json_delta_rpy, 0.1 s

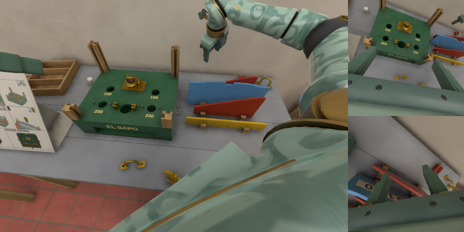R 494 -513 223, 21 -32 -92, 12 -93 35, 63. L 393 71 446, 51 -53 -68, -64 -76 12, 110. Base. Head -34 54. Camera 103 -41 572, 48 -33 -81, -57 -82 0

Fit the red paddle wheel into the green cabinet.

{"right": {"position": {"x": -5.7, "y": -18.3, "z": -11.0}, "rotation": {"roll": 1.1, "pitch": -2.3, "yaw": -6.2}}}
